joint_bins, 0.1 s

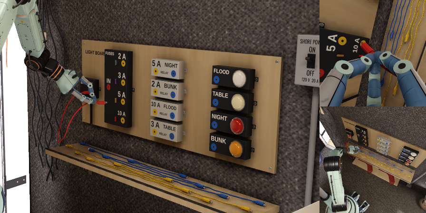R joints -49 24 109 94 -49 126, 481 307 258, 77 -17 -62, -61 13 -79, 0, tips 0 -3 147, 6 4 149, -3 6 148. Torso joints 246. Base. Camera -320 -1475 583, 52 84 -18, 85 -52 2

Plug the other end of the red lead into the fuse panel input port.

127 127 124 124 136 119 131 128 128 128 128 128 128 128 128 128 128 128 128 128
